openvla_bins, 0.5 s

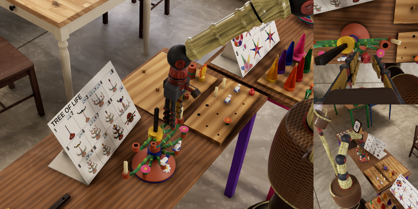R 63 47 1604, -4 73 69, 59 -54 60, 39. Base. Camera 1387, 4 -72 -69

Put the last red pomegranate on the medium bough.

149 90 118 128 129 127 84 128 128 128
